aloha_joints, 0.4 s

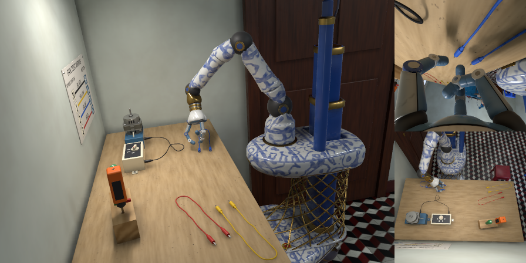R joints 4 23 -22 116 42 65 137, 436 -25 45, 1 52 -85, -99 13 6, 20, tips 0 -33 141, -18 -10 95, 1 0 140. Torso joints 413. Base. Camera 600 1304 664, -11 -92 -39, -98 16 -10
[0.066, 0.399, -0.391, 2.022, 0.728, 1.128, 2.392, 0.14, 0.000, -0.033, 0.141, -0.018, -0.010, 0.095, 0.001, 0.000, 0.140, 0.413, 0.000, 0.000, 0.000]

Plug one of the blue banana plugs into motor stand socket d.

[0.069, 0.411, -0.388, 2.029, 0.739, 1.121, 2.385, 0.15, 0.000, -0.033, 0.141, -0.018, -0.010, 0.096, 0.001, 0.000, 0.140, 0.413, 0.000, 0.000, 0.000]
